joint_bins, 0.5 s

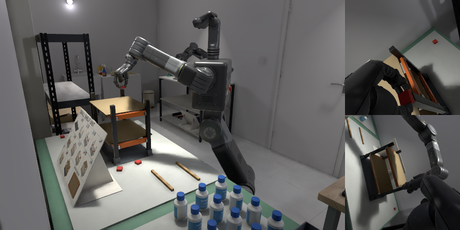R joints 133 103 -102 110 -39 83 101, 303 -374 409, 46 30 -84, -6 95 30, 96, tips 15 -12 123, 23 106 124, 7 106 125, -10 40 66, -21 39 59. L joints 115 -1 -110 68 -92 97 -67, 544 9 338, 0 -1 -100, -63 -78 1, 22, tips 14 -26 125, 23 -63 125, 6 -63 125, -10 -43 56, -22 -42 51. Torso joints 387. Base. Camera -205 1264 598, 30 -90 -30, -95 -32 0

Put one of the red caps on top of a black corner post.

128 128 128 128 128 128 128 255 128 128 128 128 128 128 128 128 128 128 128 128 128 128 128 108 114 148 69 128 152 77 18 128 128 128 128 128 128 128 128 128 128 128 128 128 128 128 128 128 128 128
